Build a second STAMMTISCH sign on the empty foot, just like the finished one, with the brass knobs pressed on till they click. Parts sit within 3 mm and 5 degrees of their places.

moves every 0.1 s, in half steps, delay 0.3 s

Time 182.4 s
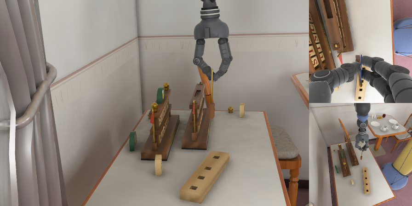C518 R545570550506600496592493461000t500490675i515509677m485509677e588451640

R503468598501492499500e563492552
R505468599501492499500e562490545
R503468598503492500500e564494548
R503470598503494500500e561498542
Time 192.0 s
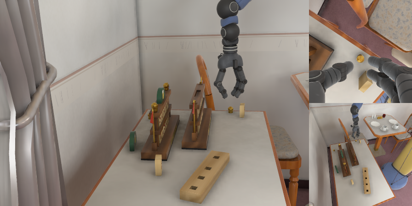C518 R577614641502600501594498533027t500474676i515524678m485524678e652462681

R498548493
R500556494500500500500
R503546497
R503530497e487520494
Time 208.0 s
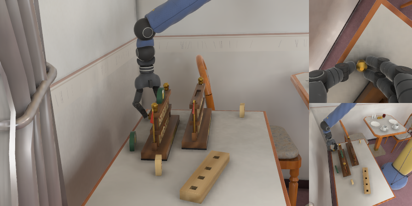C518 R489630631502600500594498533018t500479677i515520678m485517678e582486630

Rt500532481i500475487m500475487
R504488498t500526486i500479490m500479490
R504470498i500478490
R501446499
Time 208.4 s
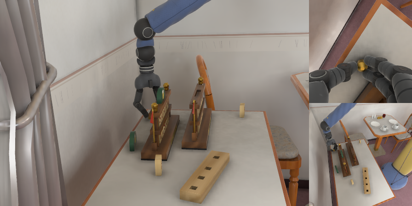C518 R489630631502600500594498533008t500484676i515516678m485514678e582486630

R501420499t500526487m500479491
R504404498
R501396499
R504394496500502497500
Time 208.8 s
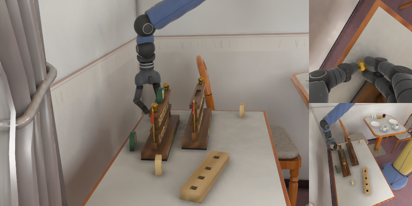C518 R489626631502600500594498533007t500485675i515515677m485513677e584482632

R508394488t500524488i500479491m500480491
R513400477500504497500e509452511
R524412459500508500500
R534426442500512500500t500523489i500480491m500481492
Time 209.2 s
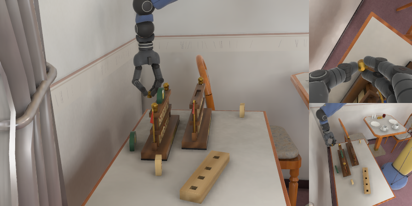C518 R489603631501600500595499532007t500485675i515515677m485513677e587470639

R542442427500516497500
R547462416500518497500
R548478409499518499500m500482492e499480499
R550490407499520499500t500522489i500481492
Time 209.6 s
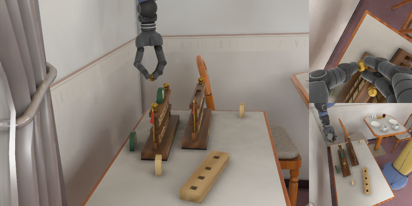C518 R493585623501600500596499527007t500485675i515515678m485513677e593460646

R551498406499522499500
R554506408499522499500t500522490e494508495
R551500408499520499500
R551500408499520499500
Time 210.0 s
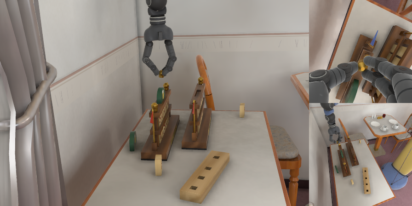C518 R503579604501600500599499513007t500485675i515515678m485513677e595456648

R552502407499520499500
R552500407499518499500t500521490i500482492m500483492
R551500408500516500500t500520491m500484493e476508478
R546504414500514500500i500483493e475504474
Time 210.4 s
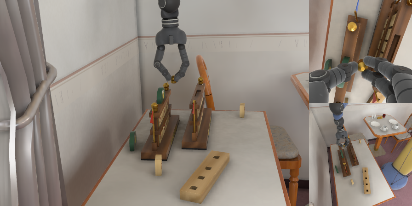C518 R515580585502600500600498497007t500484676i515515678m485513677e594457647

R539512427499510499500
R529518448499506499500
R517522475499504499500
R508516491
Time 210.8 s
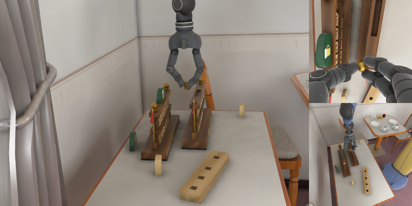C518 R524581567501600500599499485008t500484676i515515678m485513677e589459642

R503506497
hold
R503496497
hold
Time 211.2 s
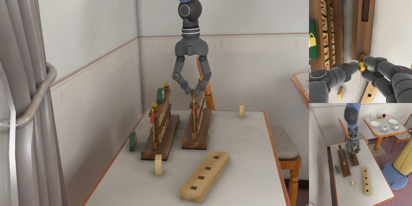C518 R529586559502600499598498481008t500484676i515515678m485513677e587462640

R503498500
R503500506
R505500510497500500500
R506500508
R506500508497500500500
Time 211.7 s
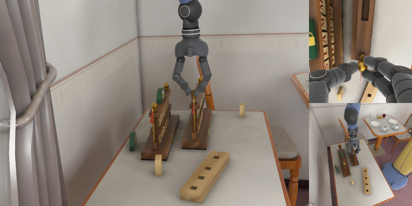C518 R529586558502600499598498481008t500484676i515515678m485513677e587462640

R505502507497500500500
R504504504
R503506500
R501508499
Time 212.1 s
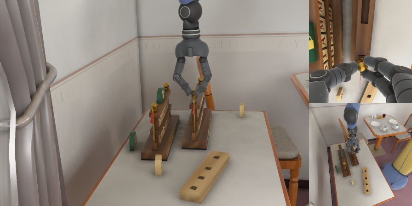C518 R530587561502600497598497481008t500484676i515515678m485513677e589463642

R503508497
R503506497
R501506499
R501508499
